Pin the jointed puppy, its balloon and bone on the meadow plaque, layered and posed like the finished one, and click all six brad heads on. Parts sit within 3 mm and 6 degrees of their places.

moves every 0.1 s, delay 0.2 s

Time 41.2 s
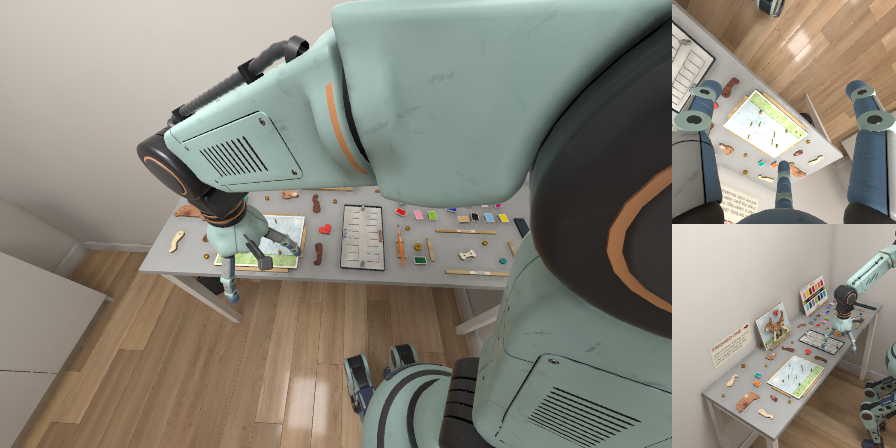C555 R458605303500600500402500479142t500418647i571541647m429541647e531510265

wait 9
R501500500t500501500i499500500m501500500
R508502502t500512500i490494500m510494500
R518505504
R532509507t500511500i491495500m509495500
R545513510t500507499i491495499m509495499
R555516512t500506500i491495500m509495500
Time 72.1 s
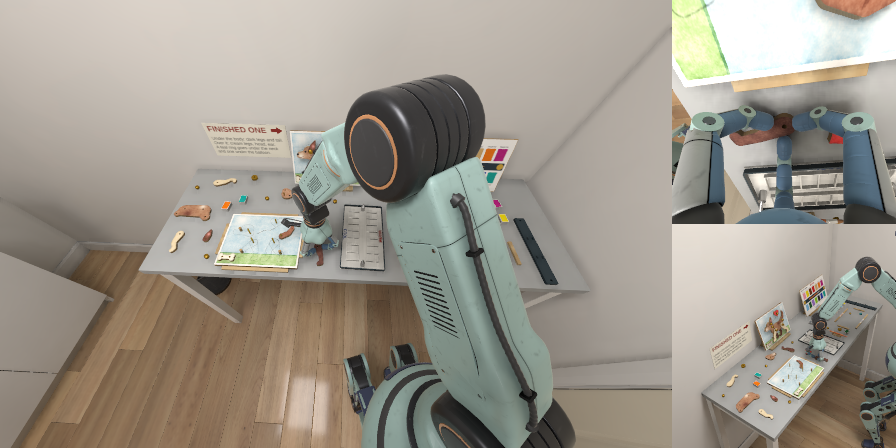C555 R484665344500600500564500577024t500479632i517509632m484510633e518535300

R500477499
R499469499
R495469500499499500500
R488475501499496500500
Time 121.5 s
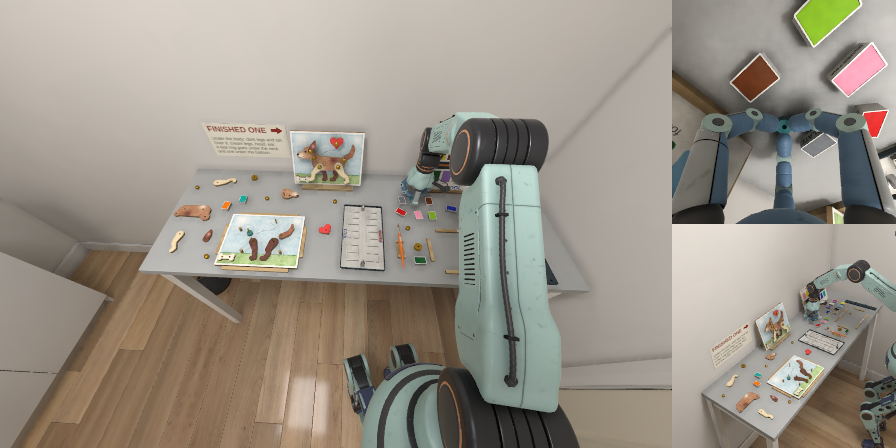C555 R572666397500600500404500471013t500486633i513507633m487507634e560557323

Ri497498498
Rm503499498
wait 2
R500495500
R500488500
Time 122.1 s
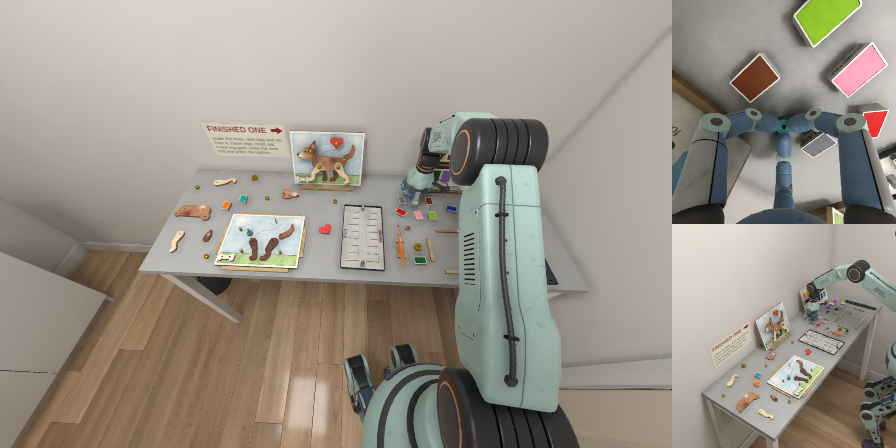C555 R572666397500600500404500471014t500485633i513507633m487507633e560557323

R500477499
R498469499
R490468497
R478474495
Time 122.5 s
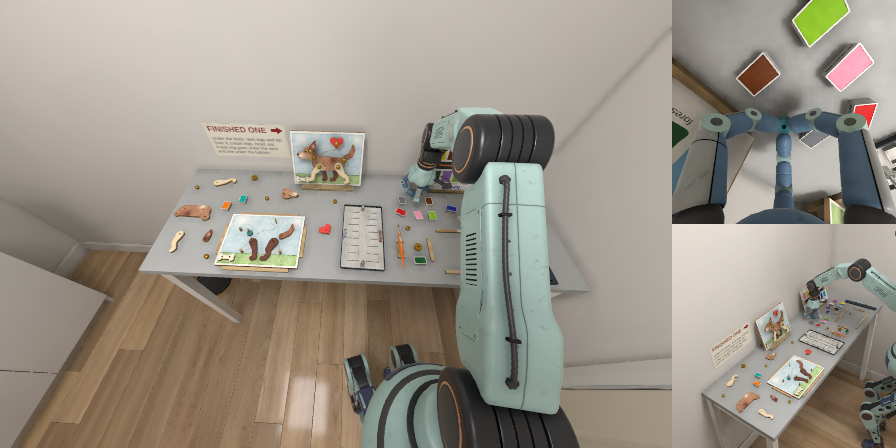C555 R572660397500600500404500471014t500485633i513507633m487507633e560554322

R462484491499499500500
R450494488
R443498487
R439500486
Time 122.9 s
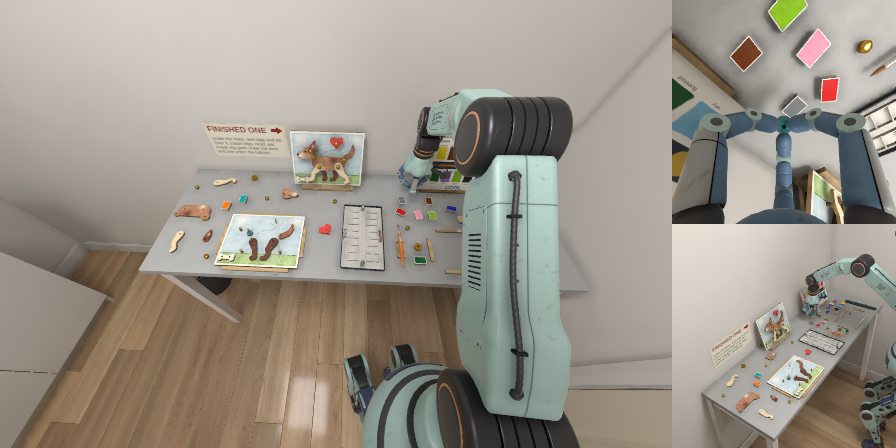C555 R562649395500600500404500470014t500485633i513507633m487507633e555546317

R438500485
R438500485
R438500485
R439500485
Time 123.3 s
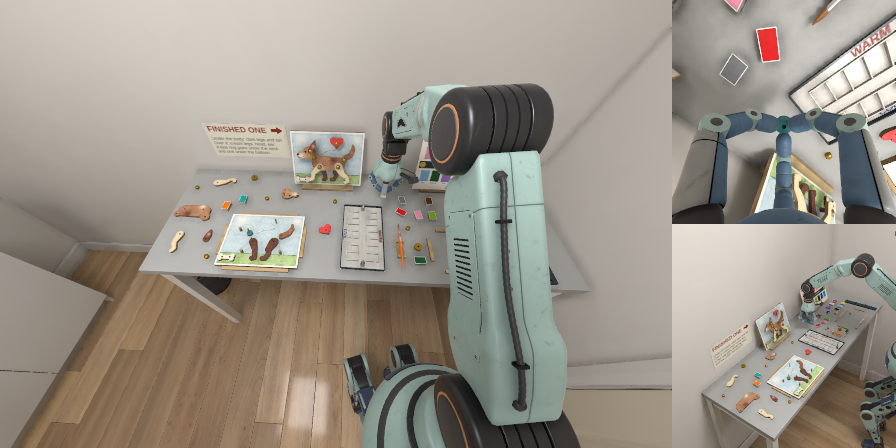C555 R536649389500600500405500470014t500485633i513507633m487507633e543541314

R438500485
R439500486
R439500486
R438501485
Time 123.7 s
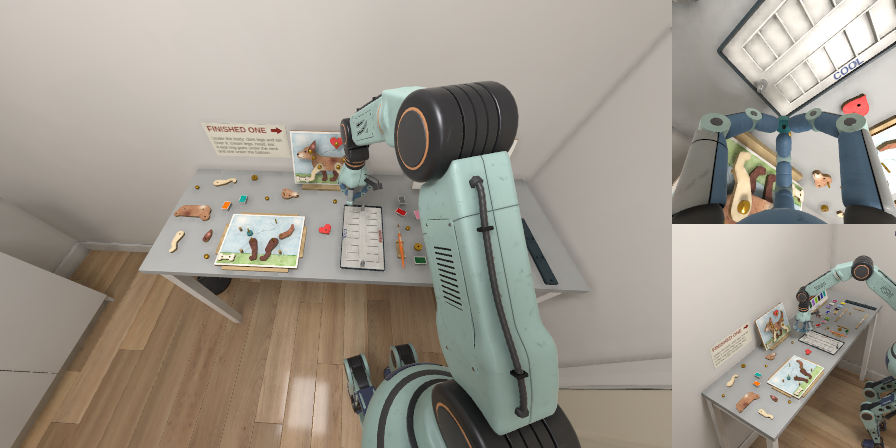C555 R509649382500600500405500470014t500485633i513507633m487507633e531540311

R438501485
R438500485
R438500486
R439500486
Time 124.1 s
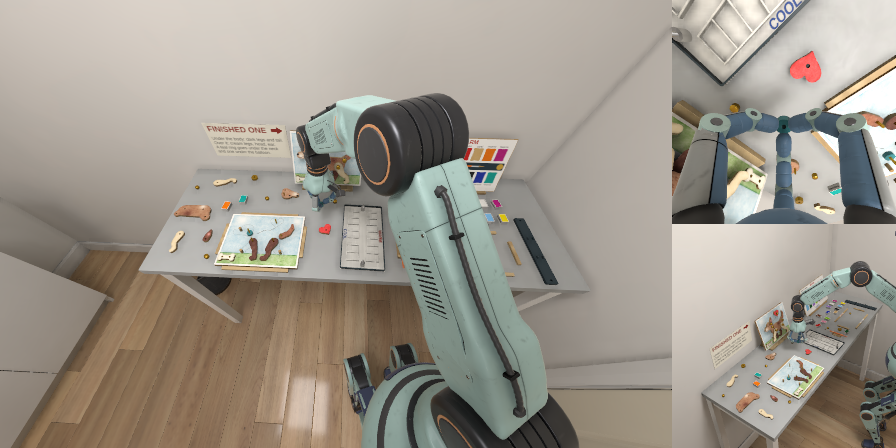C555 R482649375500600500405500470013t500485633i513507633m487507633e519543309

R443502487
R451504488
R467508492
R485512497
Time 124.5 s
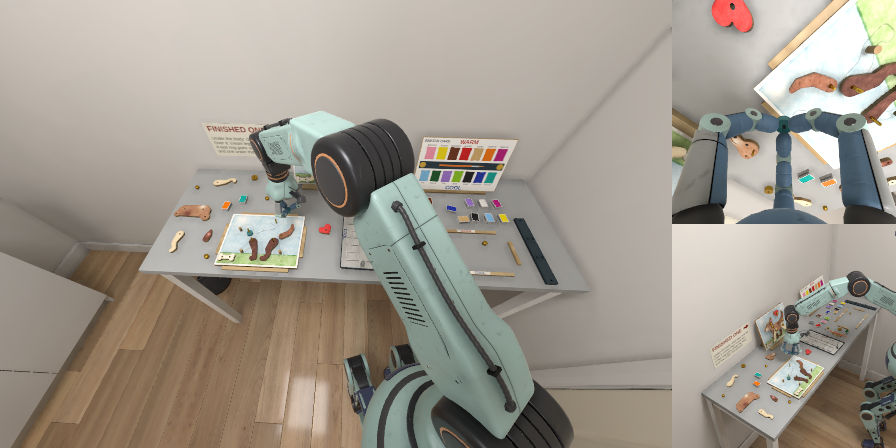C555 R459649369500600500405500470013t500485633i513507633m487507633e506551307

R495509499
hold
hold
hold
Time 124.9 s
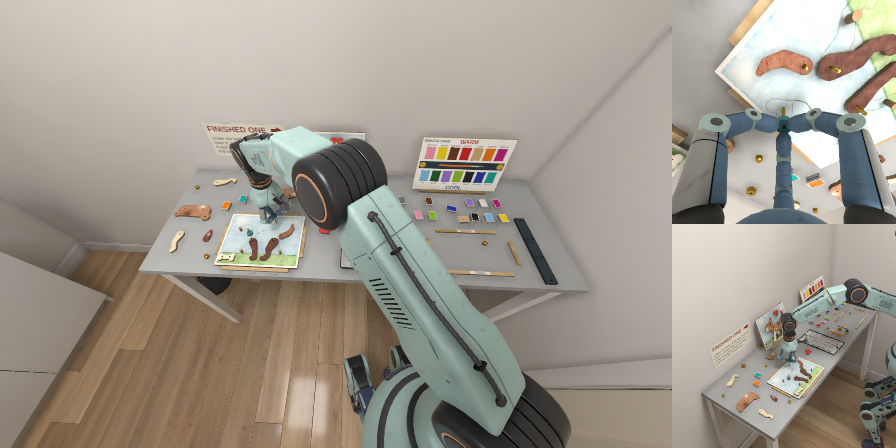C555 R446653366500600500405500470013t500485633i513507633m487507633e501557307

R500506501
R500512501i498498499m503498498
R501511500
R501507500
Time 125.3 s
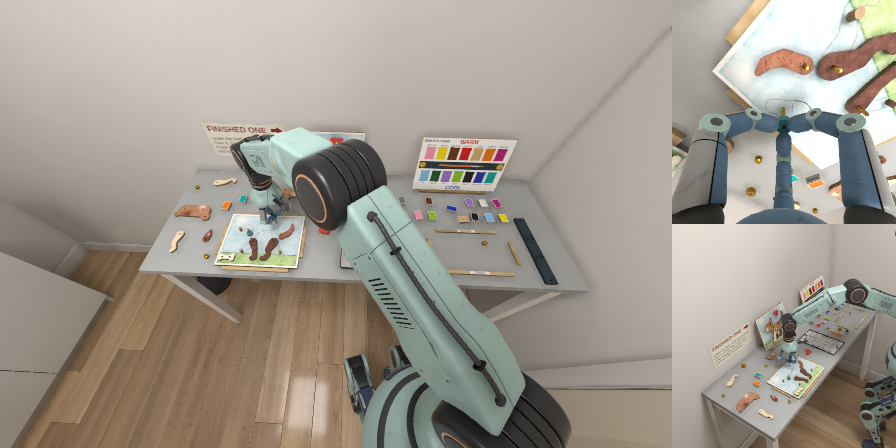C555 R446654367500600500405500470013t500485633i513507633m487507633e500557307

R500504500
R500504500
R500506500
R500508500
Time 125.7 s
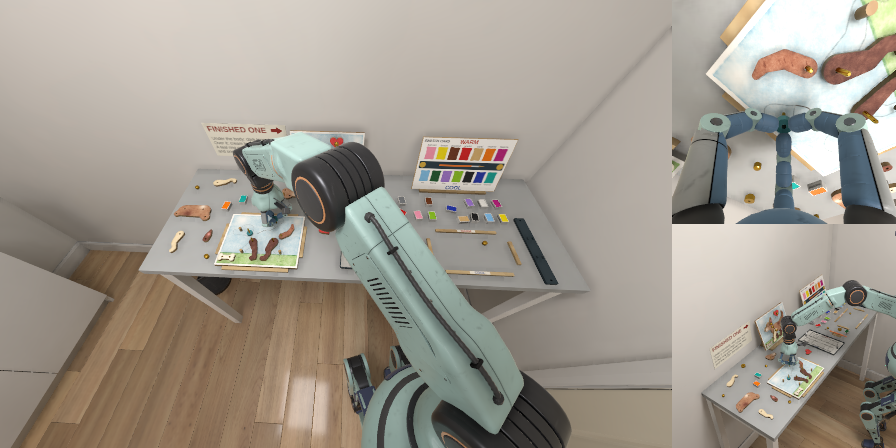C555 R446657367500600500405500470013t500485633i513507633m487507633e500559308

R500509500
R500508500
R500506500
R500504500
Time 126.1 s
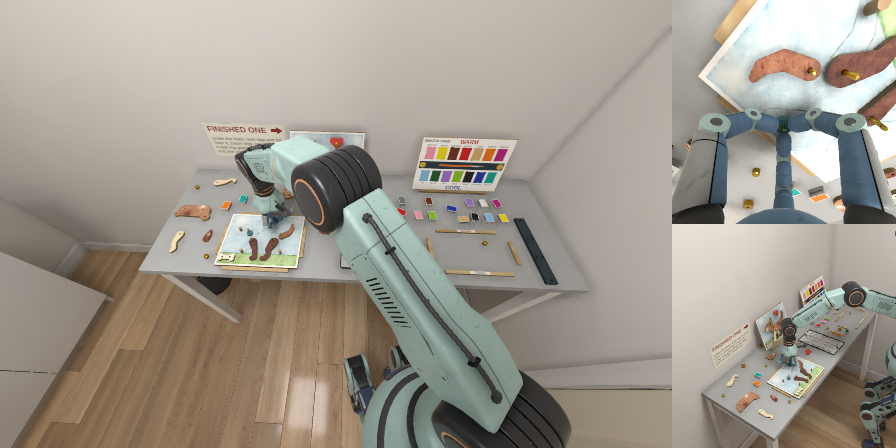C555 R446661367500600500405500470013t500485633i513507633m487507633e500560308

R500502500
hold
hold
Rm502498498
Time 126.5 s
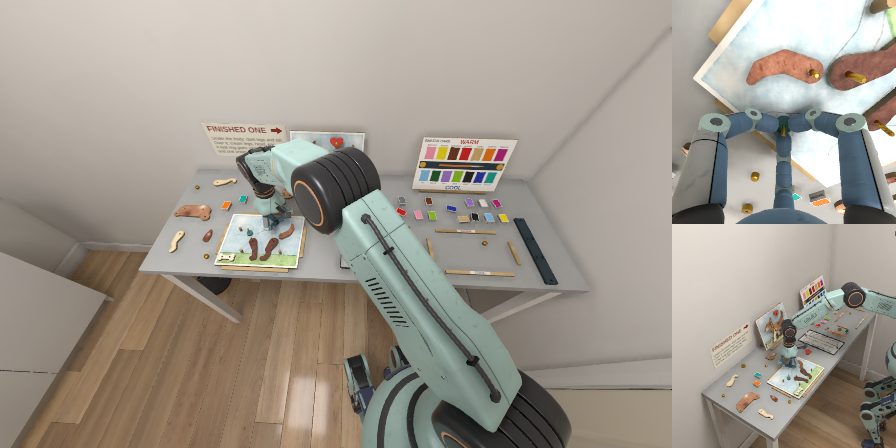C555 R446662367500600500405500470013t500485633i513507633m487507633e499561308

Rt500501500i499499500m501499500
Rt500499500i501501500m499501500
Rt500497500i503502500m497502500
Rt500494500i505503500m495503500
Rt500490501i510506500m490506500
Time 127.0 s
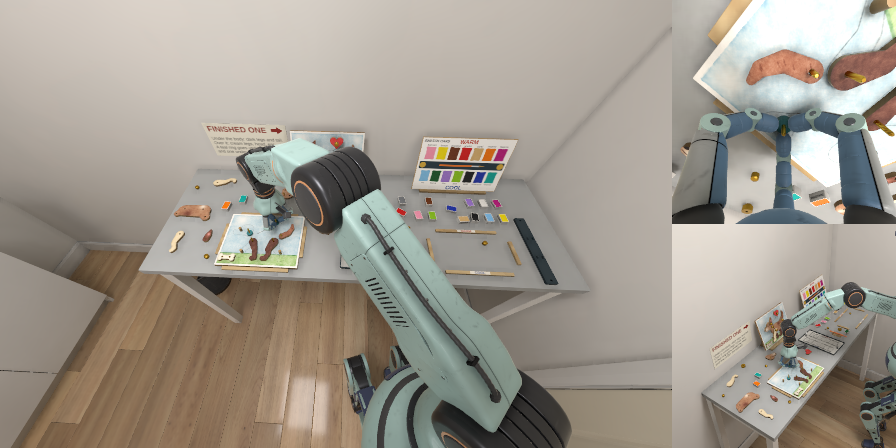C555 R446662367500600500405500470014t500484633i513507633m487507633e499561308

Rt500492500
hold
hold
hold
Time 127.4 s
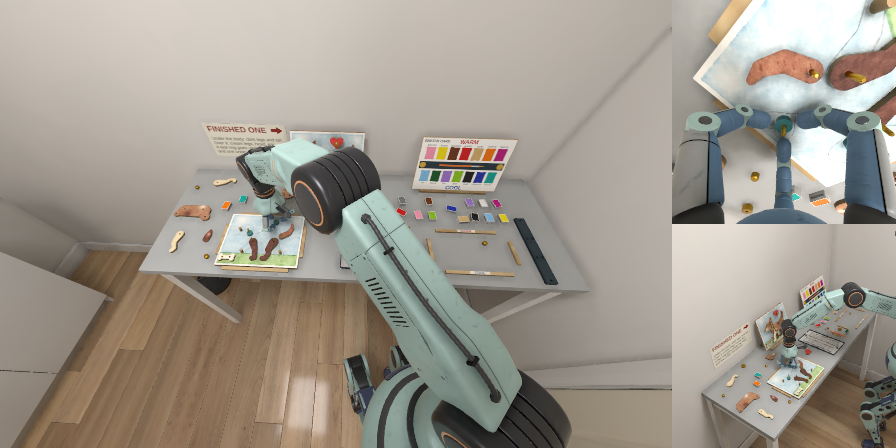C555 R446662367500600500405500470034t500475633i522512633m478512633e499561308

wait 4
R500498500
R500492500
R500485500
R502479500
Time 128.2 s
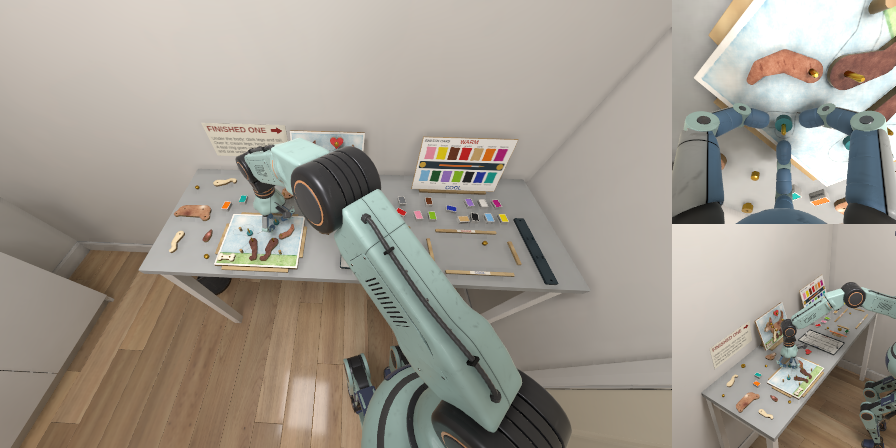C555 R447662367500600500405500470037t500474633i523513633m477513633e499561308

R504476499
R511479498500501500500
R518484497500502500500
R528490496500503500500
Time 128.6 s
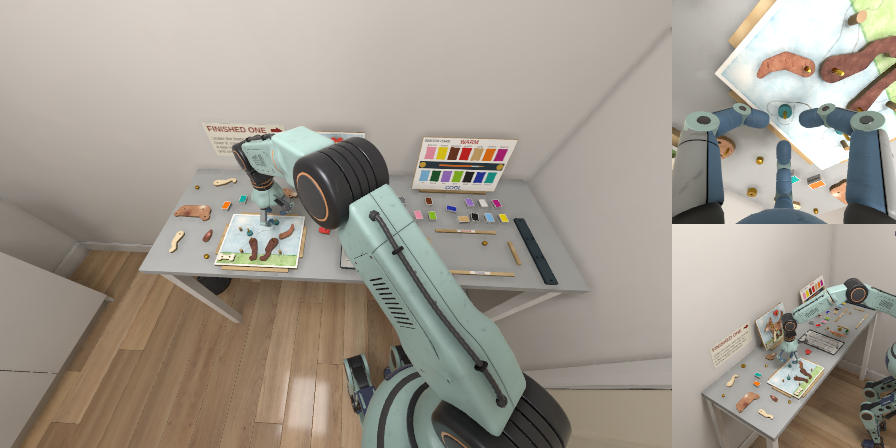C555 R447654366500600500405500470037t500474633i523513633m477513633e501556307

R536495495500504499500
R547498494500506499500
R556500492500507500500
R556500492500507500500
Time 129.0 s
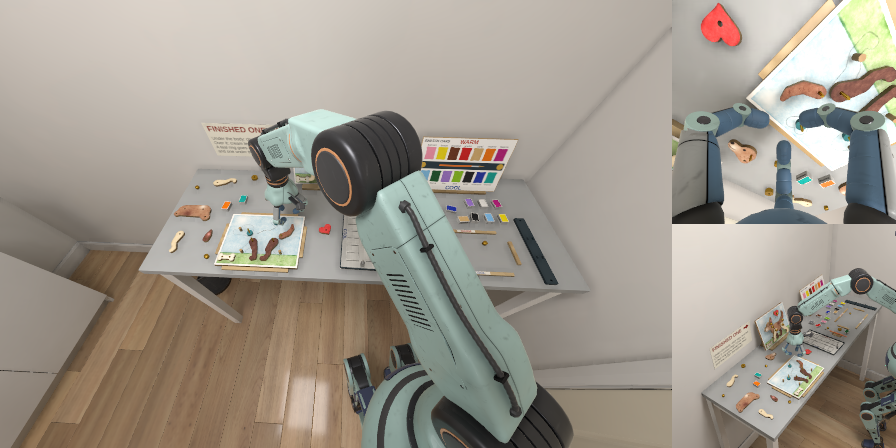C555 R461649365500600500403500476037t500474633i523513633m477513633e508546305

R550501492499506499500
R539505494499504499500
R527509496
R515514498
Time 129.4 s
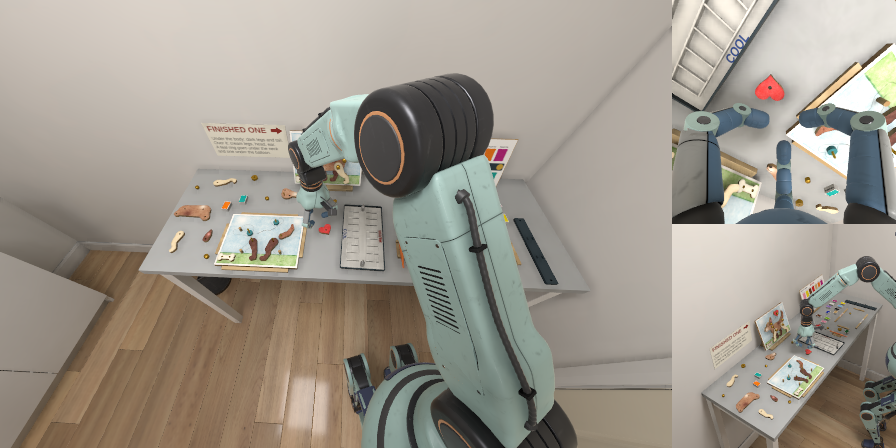C555 R484649361500600500401500485037t500474633i523513633m477513633e520535302

R506517500
R502512500
hold
hold
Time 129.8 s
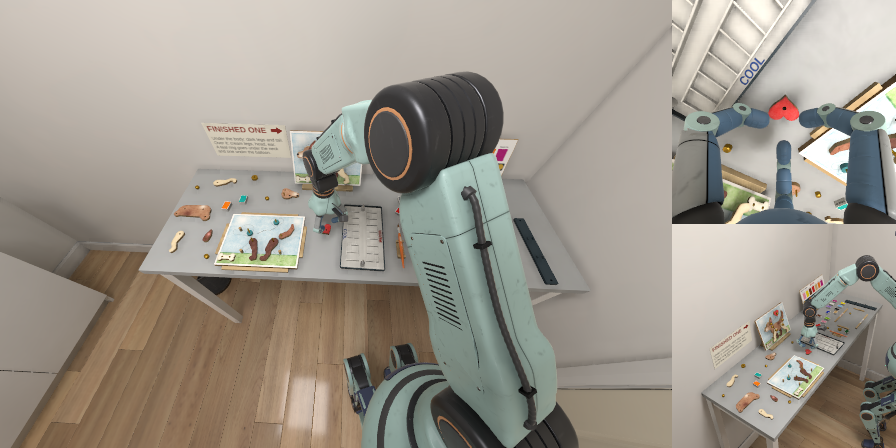C555 R490655361500600500401500486037t500474633i523513633m477513633e523535303

R499513500500501500500
R498525501
R499525501
R500516501
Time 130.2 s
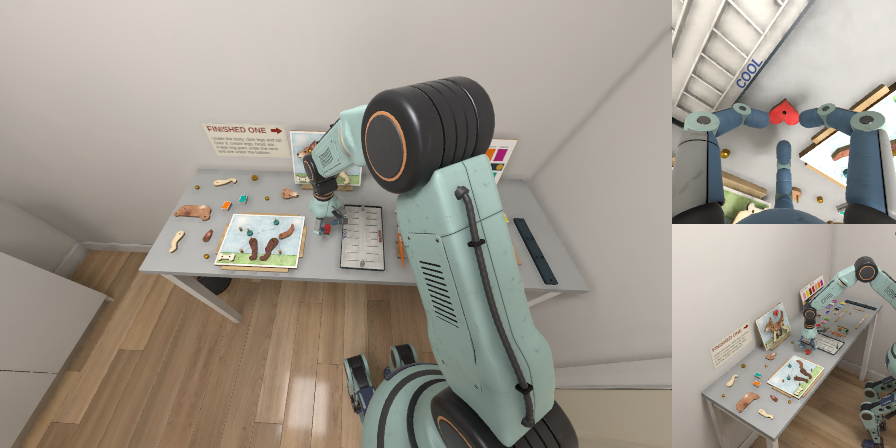C555 R490659361500600500401500487037t500474633i523513633m477513633e522536304

R500508500
hold
hold
hold
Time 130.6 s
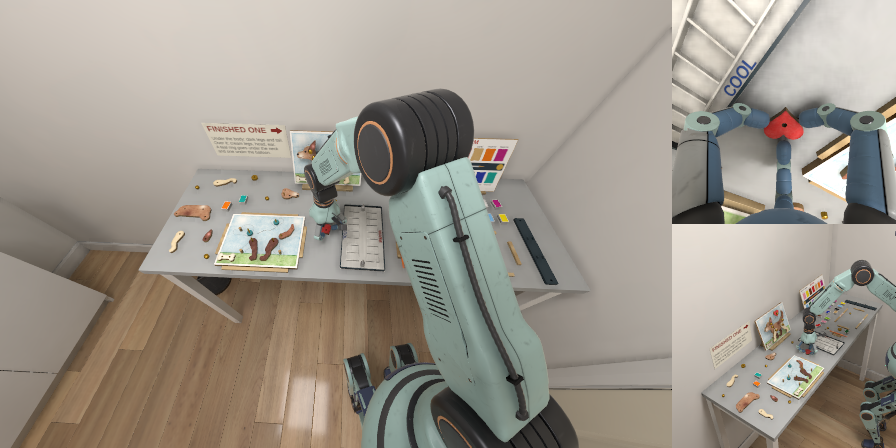C555 R490665361500600500401500487037t500474633i523513633m477513633e521541307

Rt500506500i495497500m505497500
hold
Rt500506500
Ri495497500m505497500
Rt500499500i495497500m502499500
R500501500i499500499m501499499
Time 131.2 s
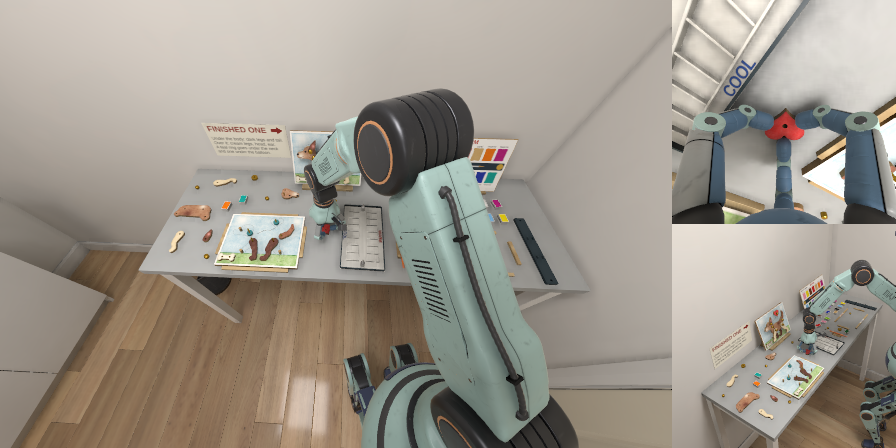C555 R490665361500600500401500487027t500479633i519511633m481511633e521541307

Rt500501498i496499497m504498497
hold
Rt500501499
hold
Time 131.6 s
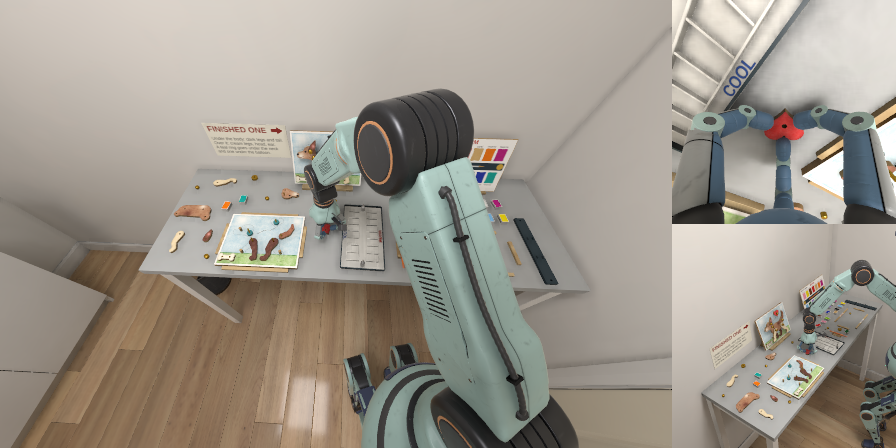C555 R490665361500600500401500487026t500479633i518510633m481510633e521541307

hold
R500495500
R500488500
R500478500
R499470500
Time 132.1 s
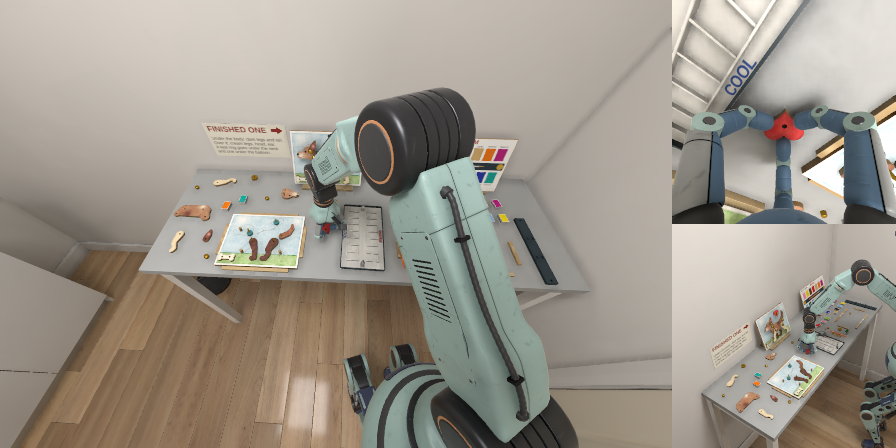C555 R490665361500600500401500487026t500479632i518510633m481510633e521540307

R495471500500502500500
R489477501500505500500
R480484504500510500500
R470490505500515500500
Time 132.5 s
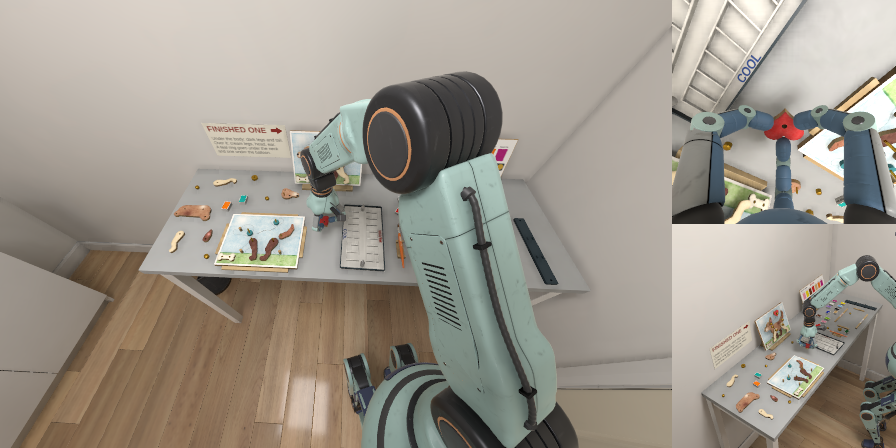C555 R488652361500600500401500489026t500479632i518510633m481510633e522535303

R457496506500521500500
R446499508500526500500
R441501509500528500500
R440501509500528501500
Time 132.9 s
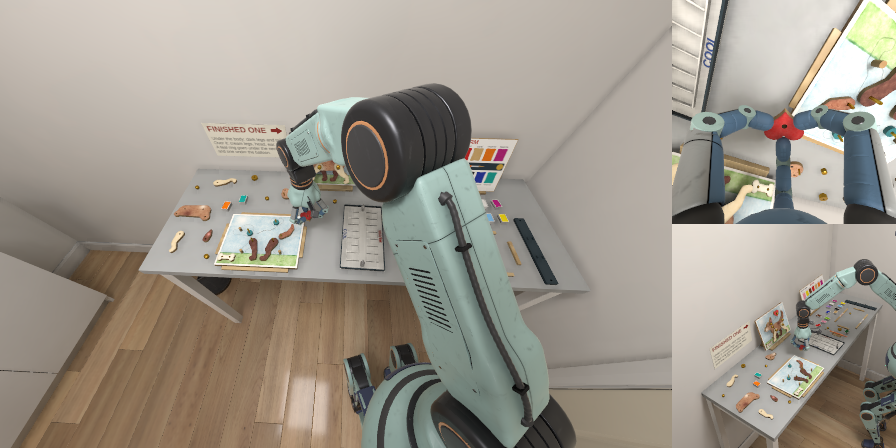C555 R473649363500600500401500515026t500479632i518510633m481510633e517538303

R451504507500521501500
R466508505500512501500
R481513503
R492516502501501500500
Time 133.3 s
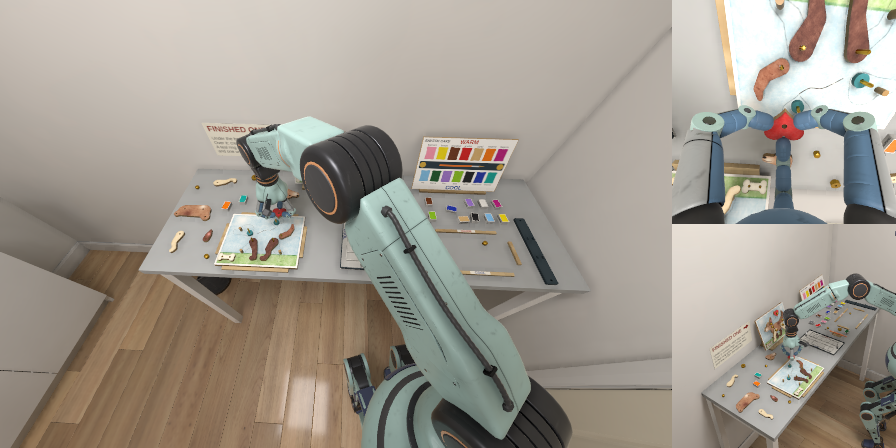C555 R450650366501600499412501548026t500479632i518510633m481510633e504551306

R498511501
hold
R500500500500500501500
hold
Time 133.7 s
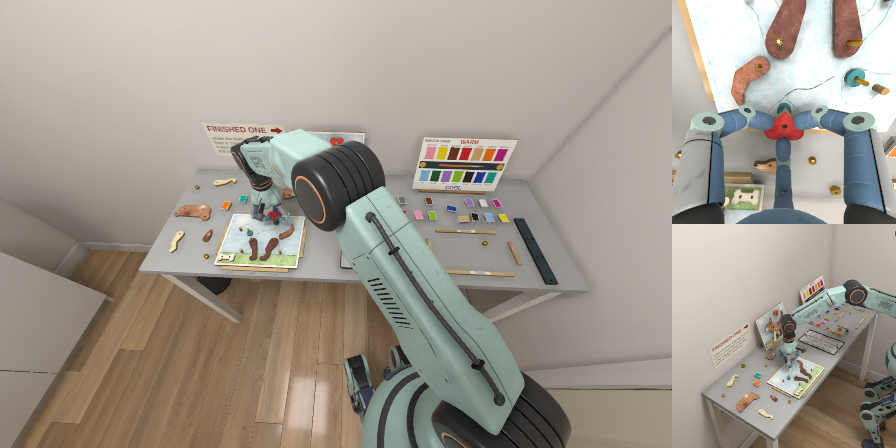C555 R447655367501600500414501550026t500479632i518510633m481510633e500558307

hold
R501503500
R501505500
R500506500
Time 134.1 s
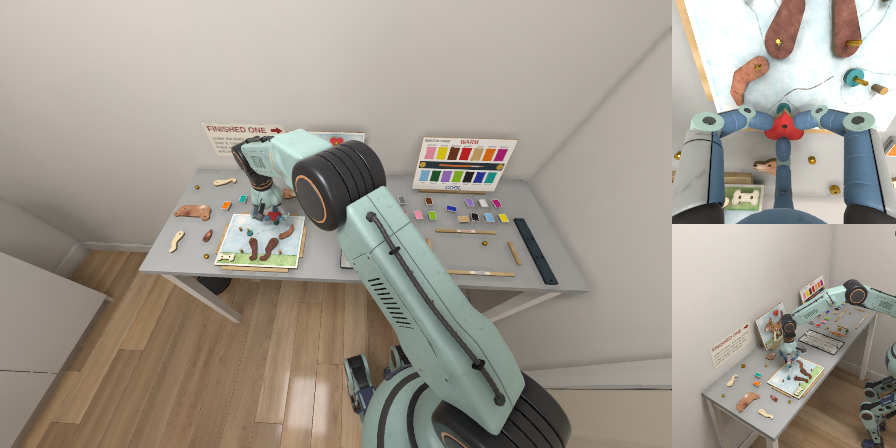C555 R447655367500600500414500550026t500479632i518510633m481510633e500558307

R500505500
R500504500
R500504500
R500506500
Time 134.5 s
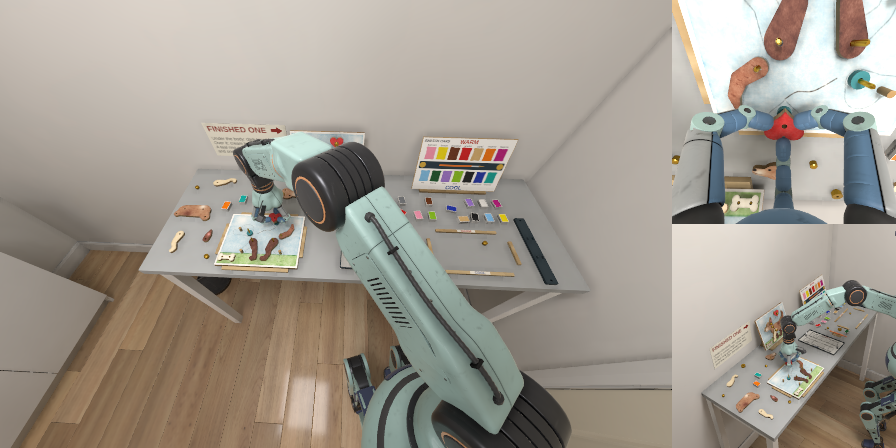C555 R447657367500600500414500550026t500479632i518510633m481510633e500559308

R500507500
R500506500
R500504500
hold
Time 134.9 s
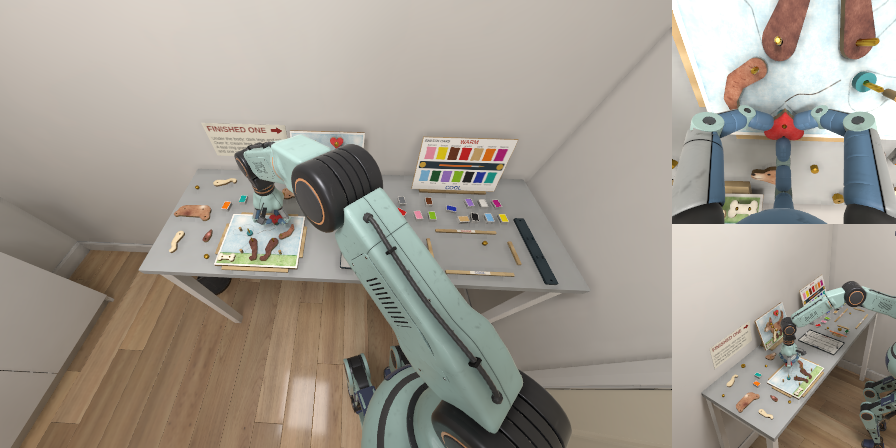C555 R447660367500600500414500550026t500479632i518510633m481510633e500560308

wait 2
Ri498499499m502499499
Rt500501500i499500500m501500500
Rt500498500i502501500m498501500
Rt500495500i504502500m496502500
Rt500496500
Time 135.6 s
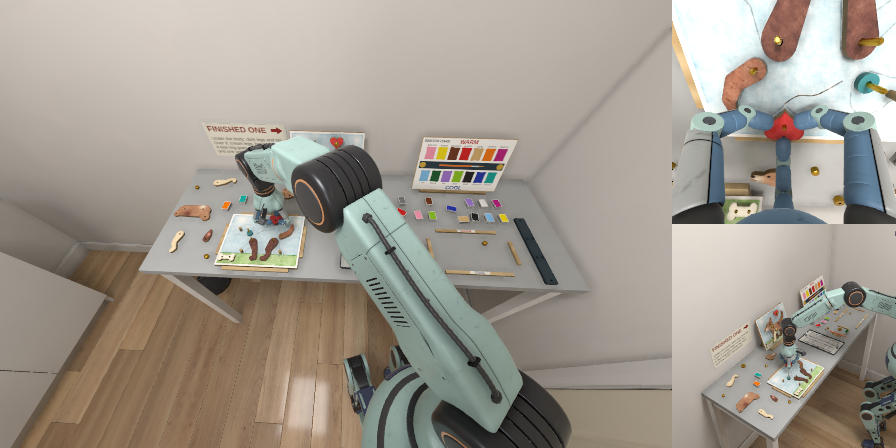C555 R447660367500600500414500550026t500479632i518510633m481510633e500560308

Ri503502500m498502500
hold
hold
hold
hold
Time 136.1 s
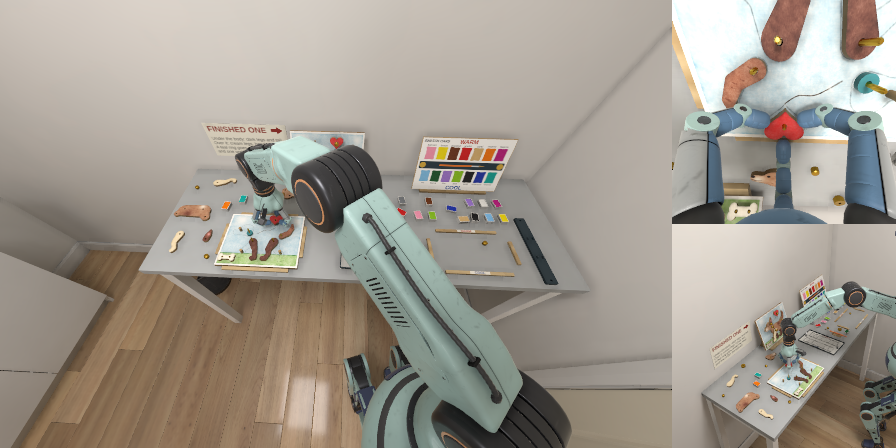C555 R447660367500600500414500550035t500475632i522512633m478513633e500560308

R500497500
R500491500
R500483500
R500475500
R500472500
R500477499
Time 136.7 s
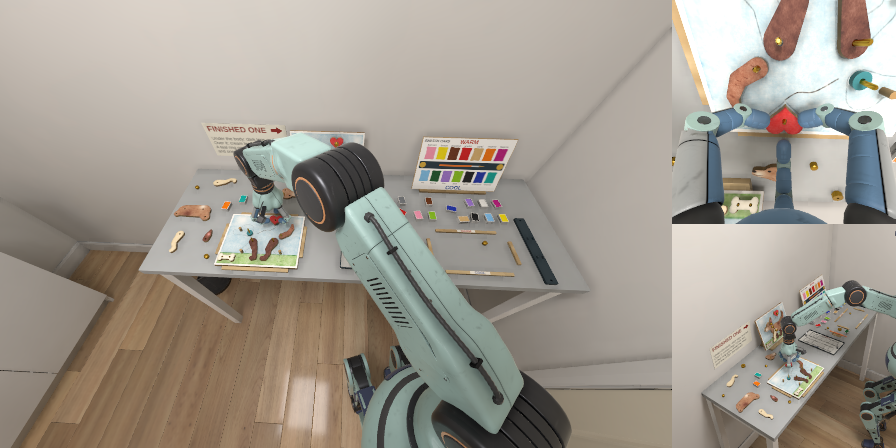C555 R447657367500600500414500550035t500475632i522512633m478513633e500558308

R500485500
hold
hold
R500500500
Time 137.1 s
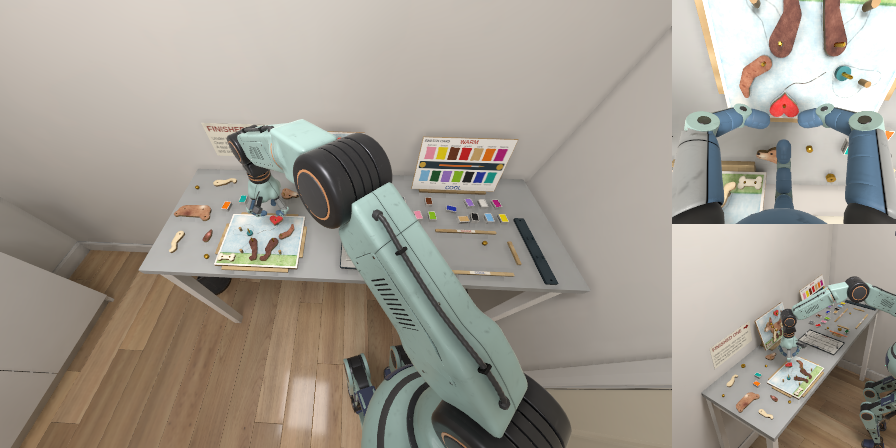C555 R447647367500600500414500550035t500475632i522512633m478513633e502554306

hold
hold
B501502499
B501505499
B502508498
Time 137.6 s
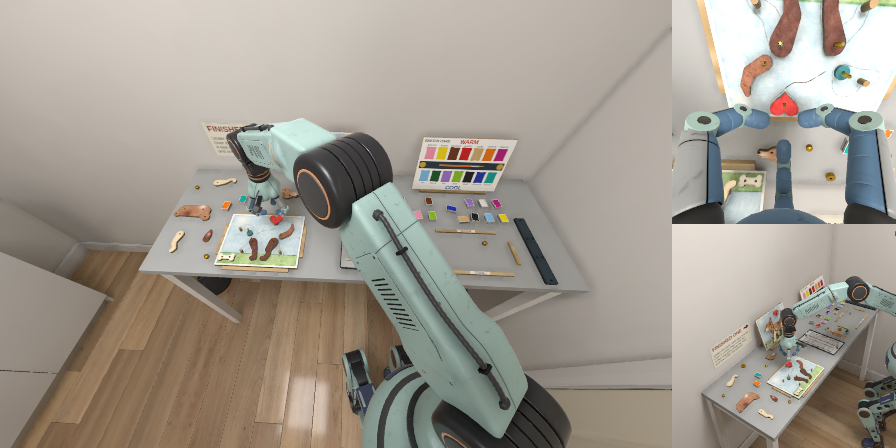C555 R447647367500600500414500550035t500475632i522512633m478513633e502554306

B502511497
B503513497
B504515496
B504517496
